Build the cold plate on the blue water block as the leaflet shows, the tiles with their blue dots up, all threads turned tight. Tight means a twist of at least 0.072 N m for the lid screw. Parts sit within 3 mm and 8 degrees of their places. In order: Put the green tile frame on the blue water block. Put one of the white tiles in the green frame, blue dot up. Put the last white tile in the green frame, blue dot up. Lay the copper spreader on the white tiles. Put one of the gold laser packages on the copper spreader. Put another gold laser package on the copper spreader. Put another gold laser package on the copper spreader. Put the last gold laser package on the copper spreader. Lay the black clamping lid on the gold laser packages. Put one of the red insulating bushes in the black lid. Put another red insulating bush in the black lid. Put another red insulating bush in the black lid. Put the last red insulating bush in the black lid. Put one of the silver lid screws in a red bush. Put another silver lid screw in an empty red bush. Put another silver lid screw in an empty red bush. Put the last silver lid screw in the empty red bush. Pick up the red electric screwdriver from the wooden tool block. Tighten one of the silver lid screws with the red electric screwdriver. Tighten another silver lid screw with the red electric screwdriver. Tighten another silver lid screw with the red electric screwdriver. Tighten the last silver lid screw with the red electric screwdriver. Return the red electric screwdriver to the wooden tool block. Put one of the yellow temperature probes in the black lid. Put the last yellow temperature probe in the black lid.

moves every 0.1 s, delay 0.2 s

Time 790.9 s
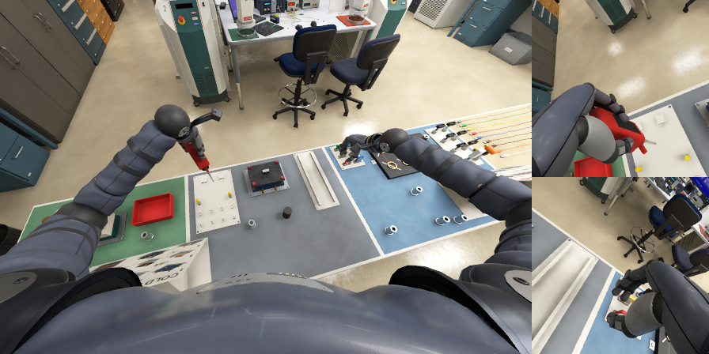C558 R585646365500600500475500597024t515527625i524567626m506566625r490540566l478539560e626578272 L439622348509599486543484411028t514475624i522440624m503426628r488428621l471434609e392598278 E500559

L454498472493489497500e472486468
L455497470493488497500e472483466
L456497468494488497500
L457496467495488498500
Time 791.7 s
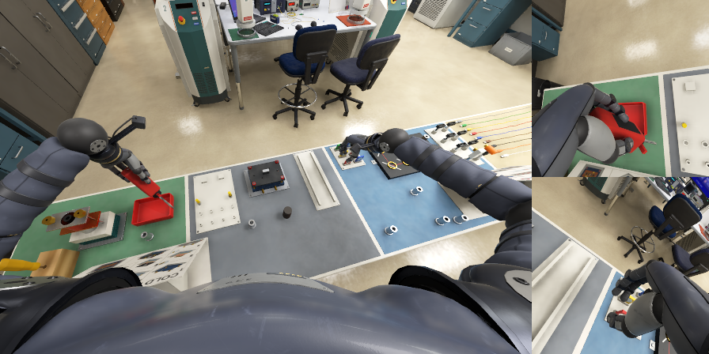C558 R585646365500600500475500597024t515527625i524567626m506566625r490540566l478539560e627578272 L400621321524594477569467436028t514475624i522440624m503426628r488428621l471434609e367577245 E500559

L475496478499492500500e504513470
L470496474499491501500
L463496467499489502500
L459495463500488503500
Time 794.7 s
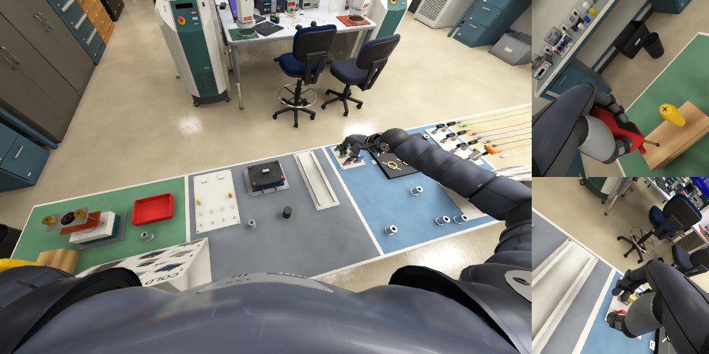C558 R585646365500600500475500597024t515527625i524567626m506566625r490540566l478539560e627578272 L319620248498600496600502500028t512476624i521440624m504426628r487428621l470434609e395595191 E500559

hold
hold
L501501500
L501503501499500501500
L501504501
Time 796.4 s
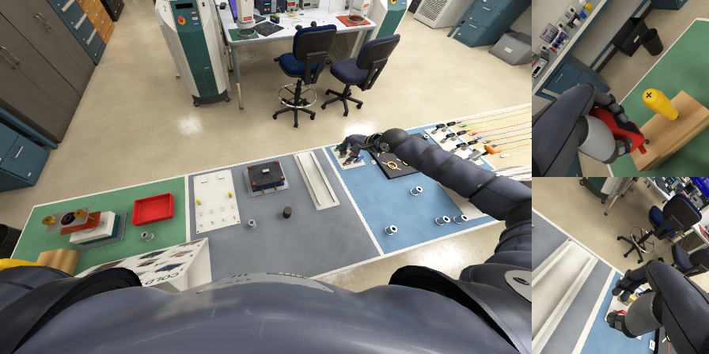C558 R585646365500600500475500597024t515527625i524567626m506566625r490540566l478539560e627578272 L319638248497600495600503500028t512476624i521440624m504426628r487428621l470434609e400601191 E500559

hold
hold
L500500500t501483496i499504499m501509498r500502500l502501500
L500499500t499500500i500501500m500501500r500501500l500500501
Lt500501500i500498500m500499500r500498500l500498500
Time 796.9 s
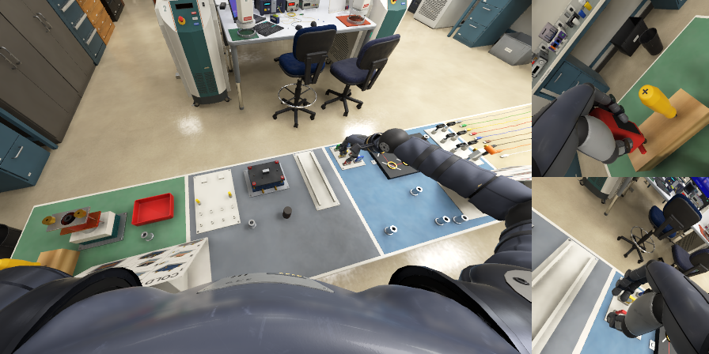C558 R585646365500600500475500597024t515527625i524567626m506566625r490540566l478539560e627578272 L319640248497600495600503500028t512476624i521440624m504426628r487428621l470434609e401601191 E500559

Lt500502500i500497500m500497500r500497500l500497500
Lt500503499i500496500m500496499r500496500l501497499
Lt501507500i500489501m500494499r500492500l502489499
Lt502513500i500479501m500488498r500486500l502482500
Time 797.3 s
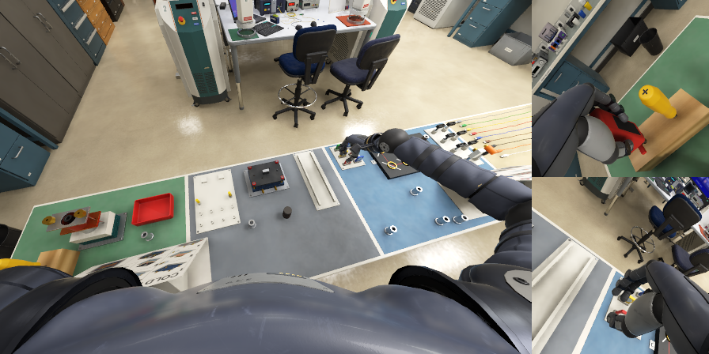C558 R585646365500600500475500597024t515527625i524567626m506566625r490540566l478539560e626578272 L319640248497600495600503500033t512478624i521438624m503423628r487425621l469432610e401601192 E500559

L501500499t502514500i499475500r500485500l502479499
Lt502510500i500484500m501495498r501492500l502490500
Li500494500r501499500l502498500
Lt501501500l501500500
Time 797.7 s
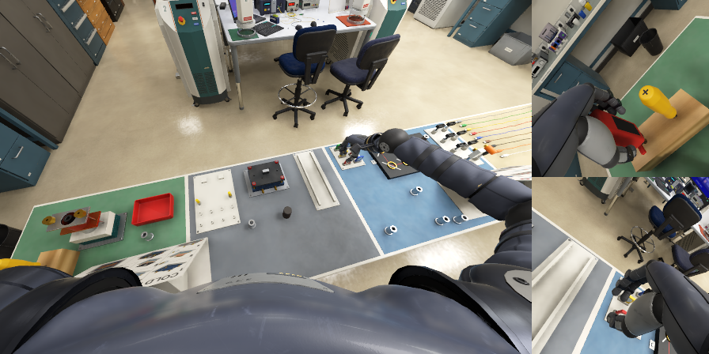C558 R585646365500600500475500597024t515527625i524567626m506566625r490540566l478539560e626578272 L319639248497600495600503500063t514491624i521415625m503412626r487411622l471411609e401601191 E500559

Lr500502500
hold
hold
L500499500
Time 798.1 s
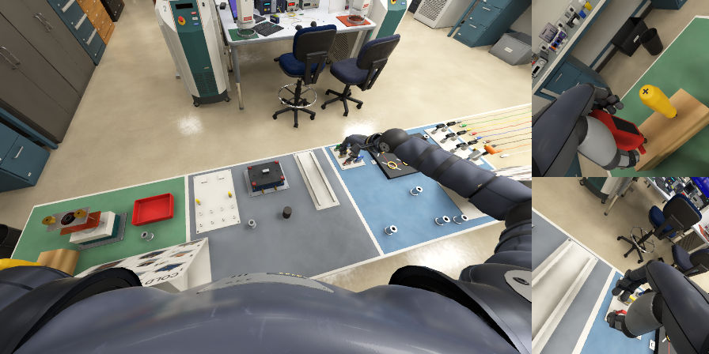C558 R585646365500600500475500597024t515527625i524567626m506566625r490540566l478539560e626578272 L319639248497600495600503500066t515494624i521413625m504412625r488412622l473412610e401601191 E500559

hold
hold
L500499500
L500495500
L500490500
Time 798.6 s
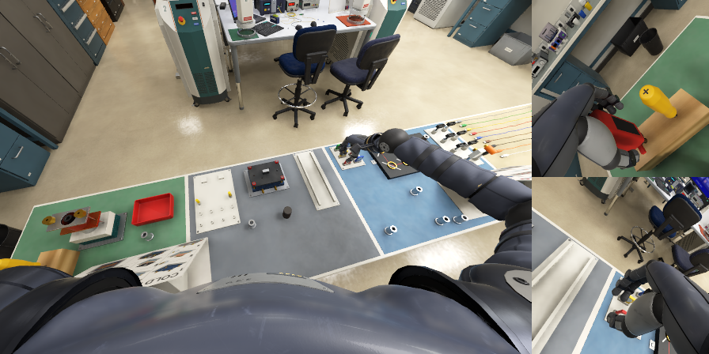C558 R585646365500600500475500597024t515527625i524567626m506566625r490540566l478539560e626578272 L319639248497600495600503500066t515494624i521413625m504412625r488412622l473412610e401601191 E500559

L500485500
L500481500
L500476500
L500472500
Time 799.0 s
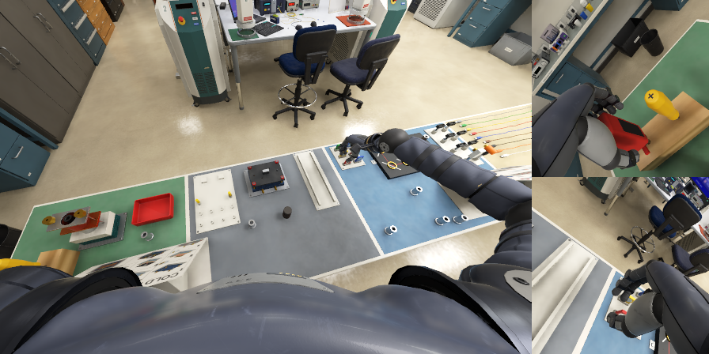C558 R585646365500600500475500597024t515527625i524567626m506566625r490540566l478539560e626578272 L319633248497600495600503500066t515494624i521413625m504412625r488412622l473412610e399600191 E500559

L500470500e490489498
L500470500e489488499
L500477500
L500490500
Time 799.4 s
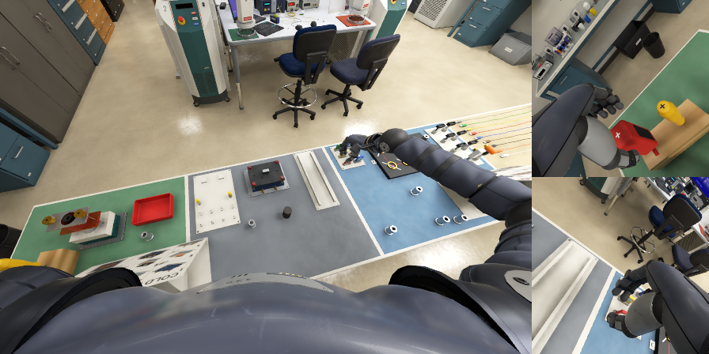C558 R585646365500600500475500597024t515527625i524567626m506566625r490540566l478539560e626578272 L319620248497600495600503500066t515494624i521413625m504412625r488412622l473412610e395595190 E500559

hold
hold
hold
hold
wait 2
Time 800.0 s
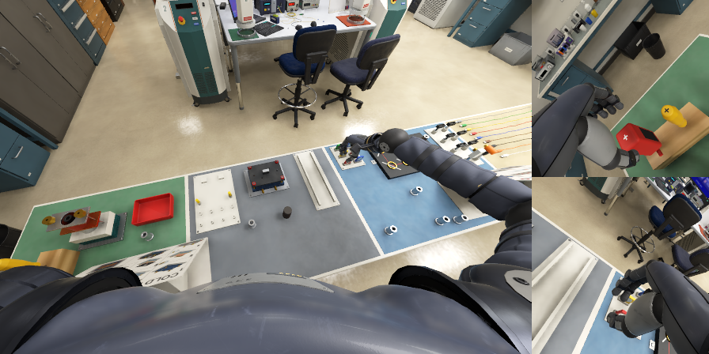C558 R585646365500600500475500597024t515527625i524567626m506566625r490540566l478539560e626578272 L319618248497600495600503500067t515494624i521413625m504412625r488412622l473412610e394595191 E500559

hold
Li500499500
Lt500504501i500494501m500497501r500507499l500499500
Lt500511500i501491501m501491501r500528490l502517501
Lt500516499i502485499m501485500r502545466l506543487
Lt500514498i502490499m502485499r503539452l507549464
Lr502521460l504531453
Li501496499m501495500r501505480l501508463
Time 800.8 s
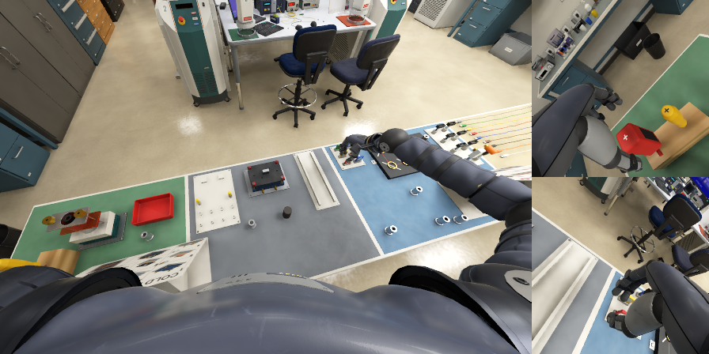C558 R585646365500600500475500597024t515527625i524567626m506566625r490540566l478539560e626578272 L319618248497600495600503500095t515509624i523398625m505399625r489456591l478454598e394595191 E500559

Ll500499485
Lr500500498l501499496
L500500501t500492501i500505501m500504500r500499495l500499497
L505499511500503500500t500483501i500516501m500512500
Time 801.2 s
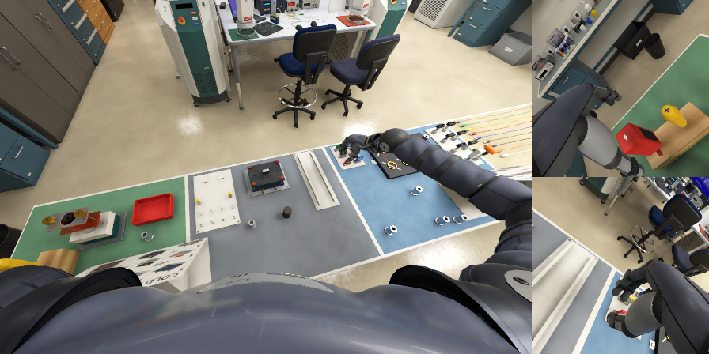C558 R585646365500600500475500597024t515527625i524567626m506566625r490540566l478539560e626578272 L319618248497600495600503500096t515512623i524395624m506394625r490461571l479462562e394595191 E500559

L511497523500507500500t500484501
L518496534500512500500t500486500i500512500m500512500
L523497541500515499500t500486500i500512500m500512500
L528497543500517499500t500486500i500513500m500512500e490496508
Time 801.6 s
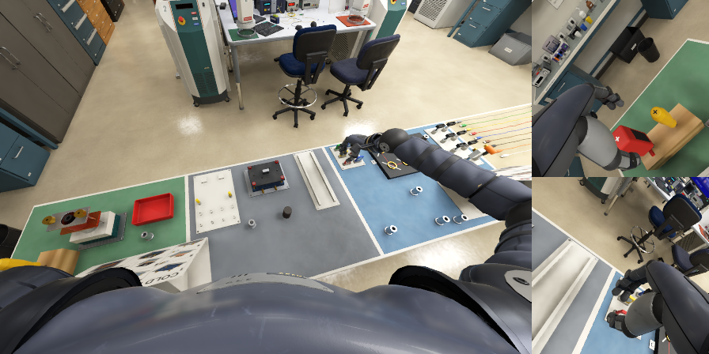C558 R585646365500600500475500597024t515527625i524567626m506566625r490540566l478539560e626578272 L324617257496600495599503490072t515495624i524410625m506406625r490460566l479461559e393595193 E500559

L532498542500518499500t500486500i500512500m500512500e490495507
L534500540500518499500t500489500i500512500m500512500
L535501538500519499500t500491500i500512500m500512500
L535502536500519499500t500492500i500511500m500512500
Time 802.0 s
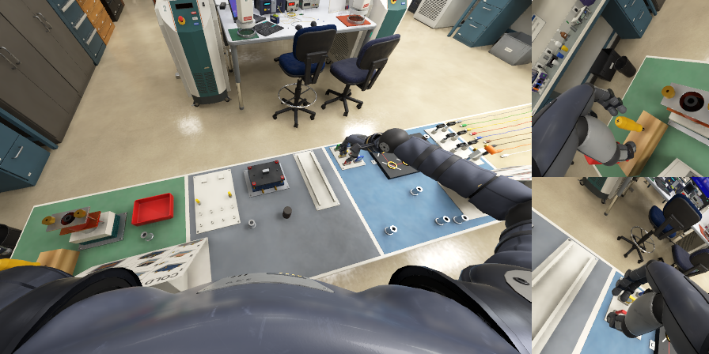C558 R585646365500600500475500597024t515527625i524567626m506566625r490540566l478539560e626578272 L337616275496600495593502464041t515479624i524425625m506421625r490460566l479461559e389593196 E500559

L536503533500519499500t500498500i500505500m500511500
L536503531500519499500t500498500i500503500m500505500e492496507
L536503530501519499500i500502500e491495508
L535503530501519499500t501489497i499506498m500504498r500500498l500500499e490495511
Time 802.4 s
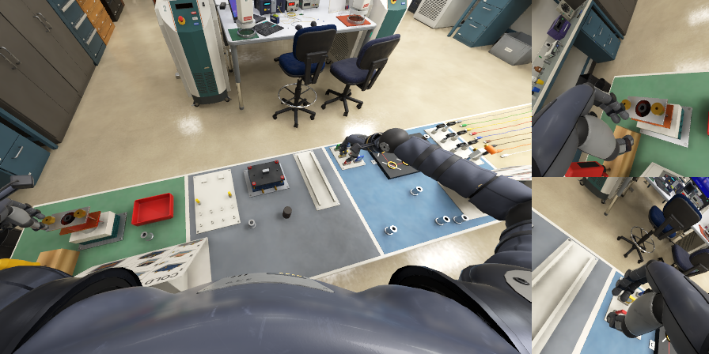C558 R585646365500600500475500597024t515527625i524567626m506566625r490540566l478539560e626578272 L353617290496600496579501439024t515473624i524435625m506434626r490460566l479461559e385593200 E500559

L535504529500518499500t500499500i500501500m500502500r500500499l501500500
L535504529500518499500t501491498i499504499m500506498r500500498l500500499
L535504528500519499500t500504502i500497501m500499501r500500501l500500501
L535503527500519499500t500503501
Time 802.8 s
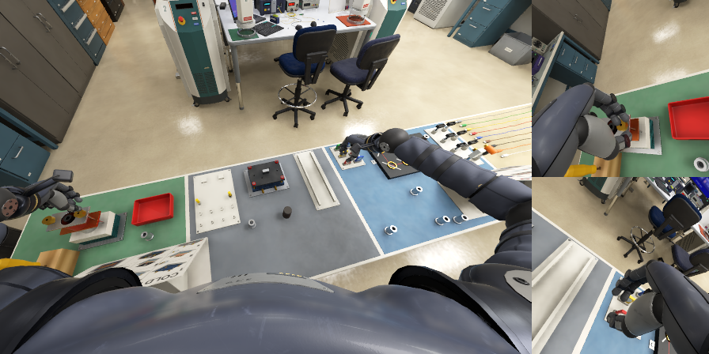C558 R585646365500600500475500597024t515527625i524567626m506566625r490540566l478539560e626578272 L369619303496600497559500419016t515468623i523438625m506437625r490460565l479461559e380590206 E500559

L536503526501519499500
L537503525501519498500e486488521
L538504523500519498500
L539505521500518499500
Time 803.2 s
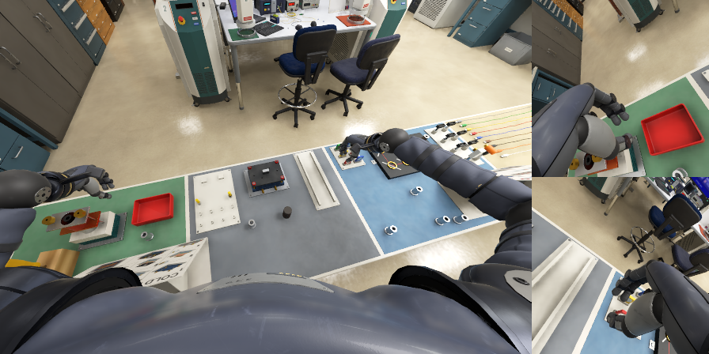C558 R585646365500600500475500597024t515527625i524567626m506566625r490540566l478539560e626578272 L385620315496600498533500406020t515471624i523436625m506436625r490460566l478461560e374586216 E500559

L540505520500518499500
L542504518501519499500
L543504516501519499500
L545505513500519498500
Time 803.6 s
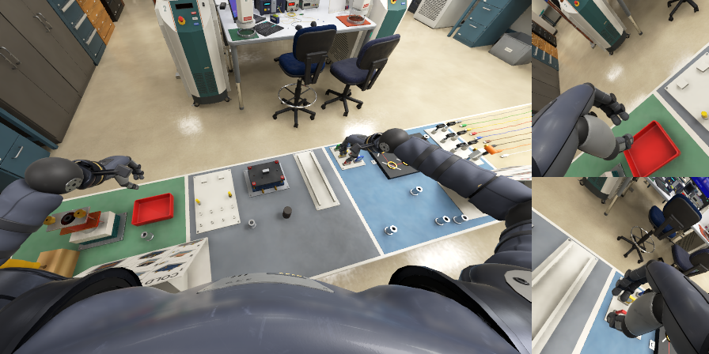C558 R585646365500600500475500597024t515527625i524567626m506566625r490540566l478539560e626578272 L403623323496600499505499400020t515471624i523436625m506436625r490460566l478461560e368579228 E500559

L545506511500519498500
L545510509500518498500
L545515507500518498500
L539526504501519499500
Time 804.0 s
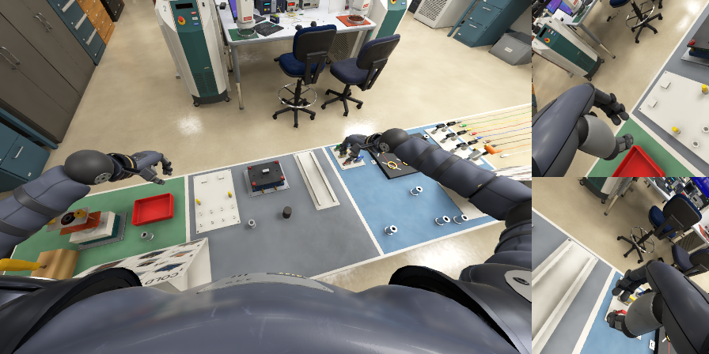C558 R585646365500600500475500597024t515527625i524567626m506566625r490540566l478539560e626578272 L422626328497600499477498403020t515471624i523436625m506436625r490460566l478461560e368580241 E500559

L529537502501519499500
L513545500500518499500
L499547498500517499500
L491544497500515499500
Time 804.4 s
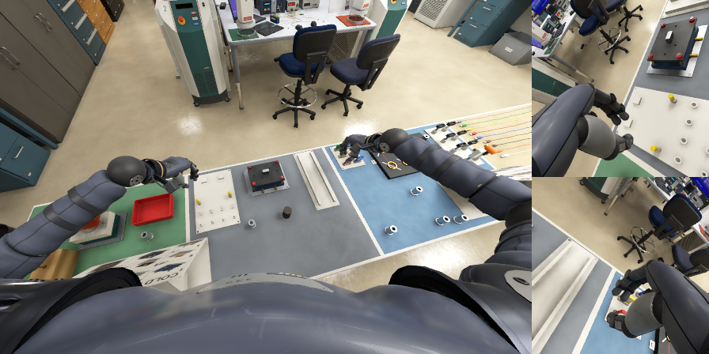C558 R585646365500600500475500597024t515527625i524567626m506566625r490540566l478539560e626578272 L434641329498600499451498413020t515471624i523436625m506435625r490460566l478461560e373591246 E500559

L488538496501513499500
L487531497501510499500
L488526497500508499500
L491520498500507500500
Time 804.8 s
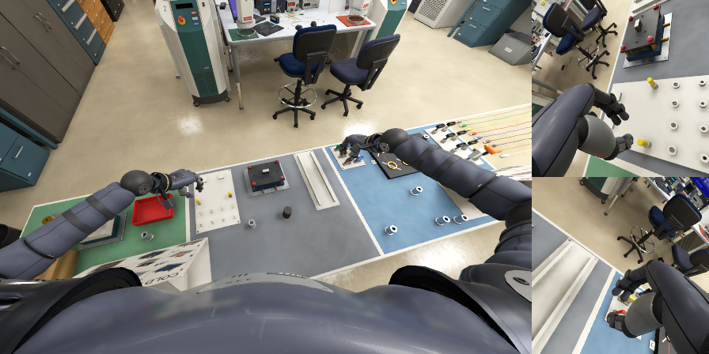C558 R585646365500600500475500597024t515527625i524567626m506566625r490540566l478539560e626578272 L430658328499600500434499425020t515471624i523436625m506435625r490460566l478461560e374591245 E500559

L494515499500505500500
L497508499
L499503499
hold
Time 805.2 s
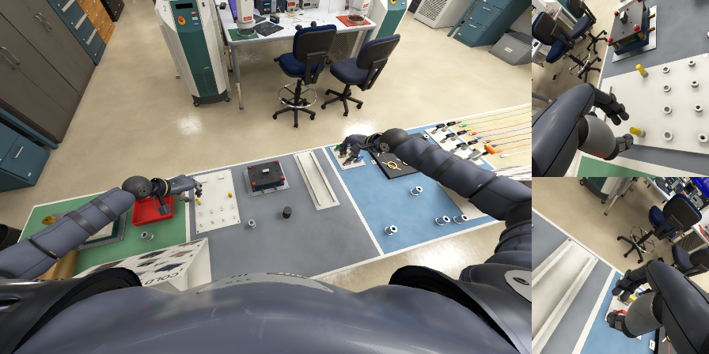C558 R585646365500600500475500597024t515527625i524567626m506566625r490540566l478539560e626578272 L427665327500600500429500430020t515471624i523436625m506435625r490460566l478461560e374592245 E500559

hold
L501505500500501500500
L501511500
L501512500
L501511499
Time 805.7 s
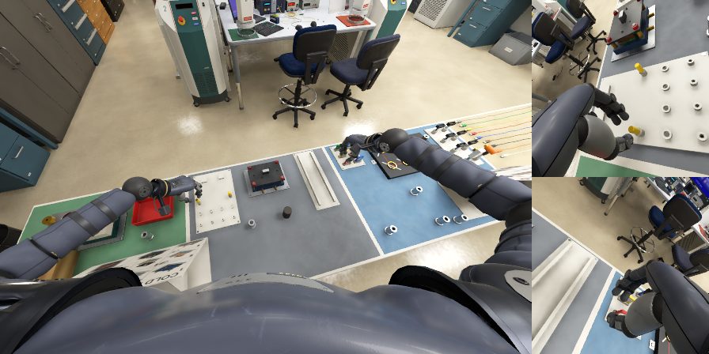C558 R585646365500600500475500597024t515527625i524567626m506566625r490540566l478539560e626578272 L427667327500600500428500430020t515471624i523436625m506435625r490460566l478461560e375593245 E500559

L500509500
L500507500
hold
hold
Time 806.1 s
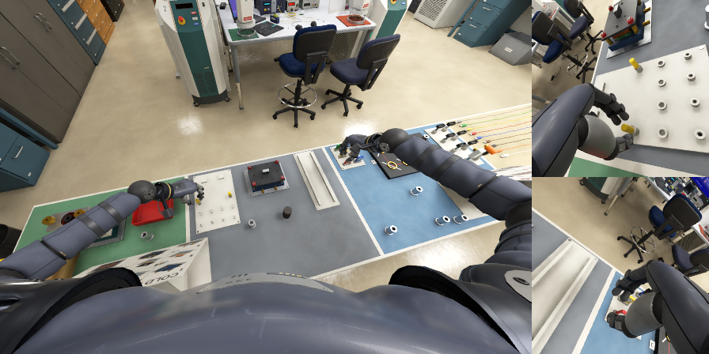C558 R585646365500600500475500597024t515527625i524567626m506566625r490540566l478539560e626578272 L428671327500600500428500430020t515471624i523436625m506435625r490460566l478461560e376595246 E500559

hold
Lt500494500i500505500m500505500
hold
Li500505500m500505500
Lt500497500
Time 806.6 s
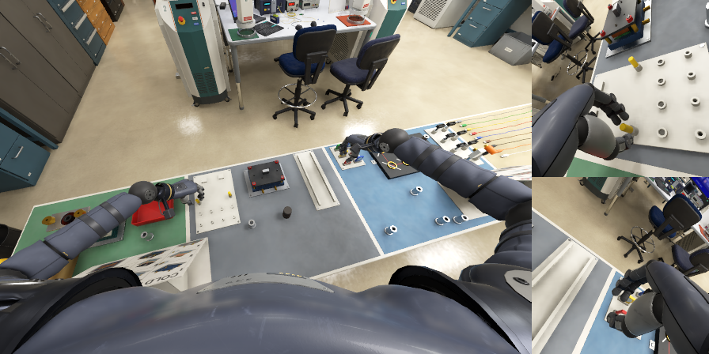C558 R585646365500600500475500597024t515527625i524567626m506566625r490540566l478539560e626578272 L428672327500600500428500430016t515469624i523438625m506438626r490460566l478461560e376595246 E500559

Lt500496499i500502499m500503499r500500499l501500499
Lt500498500i500502500m500503500r500499500l501500500
Lt500497499m500502499r500500499
Lt500494498i500503499m500503499r500500497l500500498
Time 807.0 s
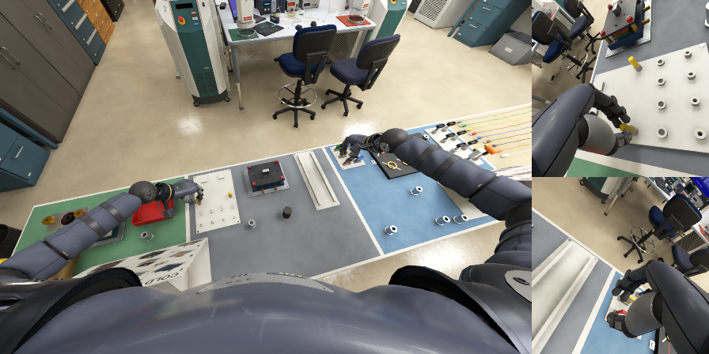C558 R585646365500600500475500597024t515527625i524567626m506566625r490540566l478539560e626578272 L428672327500600500428500430007t515464624i523442625m506442625r490460566l479461559e376595245 E500559

L500495500t500496498i500502499m500502499
L500486500t500496499i500502499m500503499r500500497l500500497
L500475500500501500500r500500497l500500498
L501465500500502500500l500499498
